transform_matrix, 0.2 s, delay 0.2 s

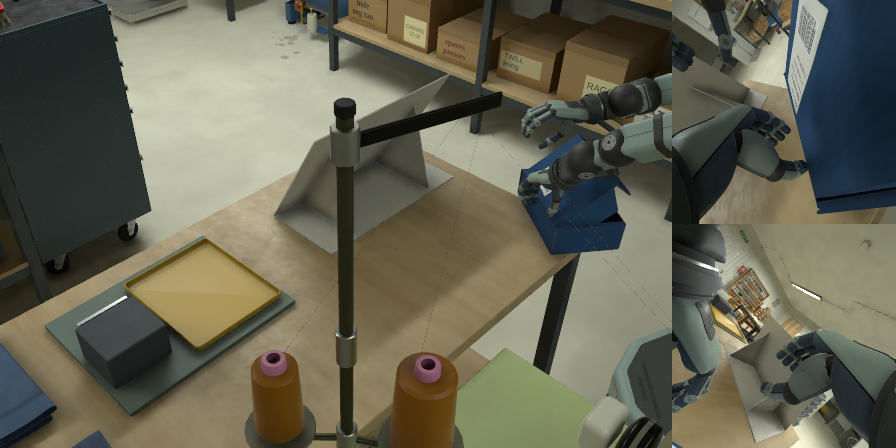R 606 5 1020, 64 17 -75, 73 17 66, 36, tips 13 15 104, 18 63 105, 3 63 105, -11 63 102. L 583 86 901, 1 0 -100, -54 84 0, 41, tips 11 -12 104, 18 -66 105, 3 -66 105, -10 -66 102. Base. Camera 864 1352 1808, 10 -78 -61, -99 -12 -1
right matrix: -0.241 0.730 0.640 0.606 0.970 0.171 0.171 0.005 0.015 0.662 -0.749 1.020; gripper: 0.036; thumb: 0.013 0.015 0.104; index: 0.018 0.063 0.105; middle: 0.003 0.063 0.105; ring: -0.011 0.063 0.102
left matrix: -0.843 -0.538 0.012 0.583 -0.538 0.843 0.005 0.086 -0.013 -0.003 -1.000 0.901; gripper: 0.041; thumb: 0.011 -0.012 0.104; index: 0.018 -0.066 0.105; middle: 0.003 -0.066 0.105; ring: -0.010 -0.066 0.102
base: 0.000 0.000 0.000

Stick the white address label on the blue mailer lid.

right matrix: -0.241 0.730 0.639 0.608 0.970 0.171 0.171 0.005 0.015 0.662 -0.750 1.020
left matrix: -0.842 -0.540 0.010 0.582 -0.540 0.842 -0.002 0.086 -0.007 -0.007 -1.000 0.893; gripper: 0.039; thumb: 0.017 -0.014 0.105
